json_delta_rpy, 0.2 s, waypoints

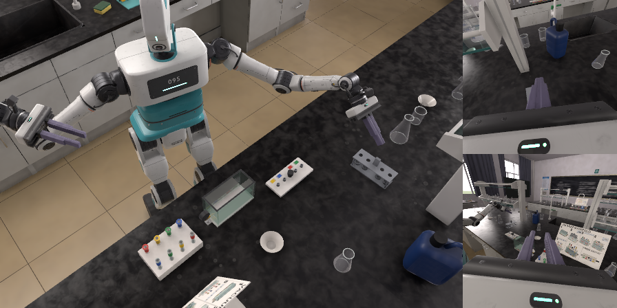R 346 -390 453, 66 73 -17, 73 -68 -9, 26. L 678 612 235, 81 11 -57, 14 -99 0, 0. Base. Camera 1233 -341 1357, -54 30 -79, 47 88 1

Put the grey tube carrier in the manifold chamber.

{"right": {"position": {"x": 0.2, "y": 0.4, "z": 0.1}}, "left": {"position": {"x": -4.8, "y": 8.8, "z": -21.0}, "rotation": {"roll": 0.0, "pitch": 0.0, "yaw": 1.0}, "grip": 0.22}}
